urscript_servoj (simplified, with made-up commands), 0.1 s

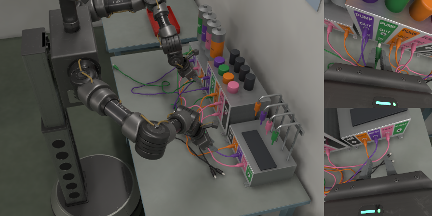R joints 97 65 -118 116 -42 -32 -50, 551 -411 157, 58 0 -81, 0 -100 0, 34. L joints 104 -9 -123 91 -63 -20 13, 603 -3 180, 57 4 -82, 6 -100 0, 15. Torso joints 787. Base. Camera 105 -1381 1420, 16 69 -70, 97 -23 -1
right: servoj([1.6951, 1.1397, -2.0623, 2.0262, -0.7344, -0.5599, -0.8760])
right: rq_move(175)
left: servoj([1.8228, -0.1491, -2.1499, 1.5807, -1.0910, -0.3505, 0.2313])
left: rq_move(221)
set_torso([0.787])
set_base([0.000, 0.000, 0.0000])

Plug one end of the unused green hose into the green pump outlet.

right: servoj([1.6947, 1.1414, -2.0625, 2.0269, -0.7333, -0.5601, -0.8776])
left: servoj([1.7320, -0.1348, -2.1589, 1.4407, -1.0023, -0.3758, 0.0281])
left: rq_move(254)
set_base([0.000, 0.000, 0.0003])
